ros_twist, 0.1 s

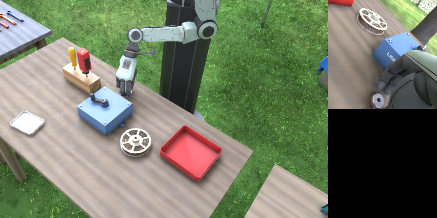R 314 -209 27, 1 1 -100, 100 -7 1, 36, tips 19 28 149, 30 84 150, 8 84 150, -14 49 80. Camera 1288 113 1021, -67 -10 -74, -22 97 7

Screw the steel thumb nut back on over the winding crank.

twist: {linear: {x: -0.002, y: 0.007, z: -0.021}, angular: {x: 0.00, y: 0.00, z: 0.00}}
gripper: {position: 0.028}
thumb: {thumb_x: 0.000, thumb_y: 0.030, thumb_z: 0.000}
index: {index_x: 0.000, index_y: -0.040, index_z: 0.000}
middle: {middle_x: 0.000, middle_y: -0.040, middle_z: 0.000}
ring: {ring_x: 0.000, ring_y: 0.000, ring_z: 0.000}
